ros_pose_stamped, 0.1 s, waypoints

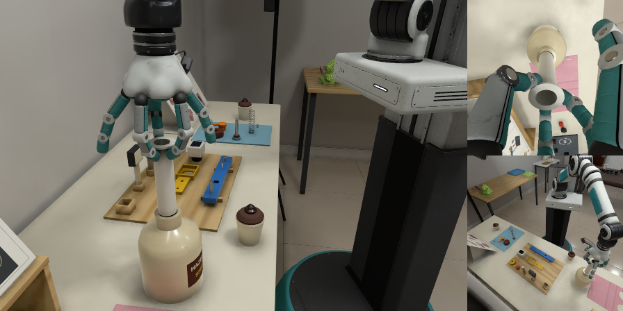R 655 299 289, 2 2 -100, -11 99 2, 27, tips 0 -21 145, 89 -29 145, 14 18 145, -12 17 145, -89 -29 145. Base. Camera 643 821 519, -18 -88 -43, -98 20 1
pose: {position: {x: 0.6553, y: 0.2985, z: 0.2887}, orientation: {x: -0.055, y: 0.998, z: 0.008, w: 0.011}}
gripper: {position: 0.0268}
thumb: {thumb_x: 0.0000, thumb_y: -0.0205, thumb_z: 0.1451}
index: {index_x: 0.0890, index_y: -0.0286, index_z: 0.1447}
middle: {middle_x: 0.0136, middle_y: 0.0177, middle_z: 0.1448}
ring: {ring_x: -0.0123, ring_y: 0.0175, ring_z: 0.1453}
little: {little_x: -0.0890, little_y: -0.0286, little_z: 0.1447}
base: {forward: 0.0000, left: 0.0000, turn_left: 0.000}

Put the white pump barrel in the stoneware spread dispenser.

pose: {position: {x: 0.6552, y: 0.2992, z: 0.2840}, orientation: {x: -0.055, y: 0.998, z: 0.010, w: 0.018}}
gripper: {position: 0.0118}
thumb: {thumb_x: 0.0010, thumb_y: -0.0106, thumb_z: 0.1397}
index: {index_x: 0.0891, index_y: -0.0285, index_z: 0.1446}
middle: {middle_x: 0.0089, middle_y: 0.0069, middle_z: 0.1396}
ring: {ring_x: -0.0107, ring_y: 0.0125, ring_z: 0.1427}
little: {little_x: -0.0891, little_y: -0.0285, little_z: 0.1446}
base: {forward: 0.0004, left: 0.0005, turn_left: 0.000}
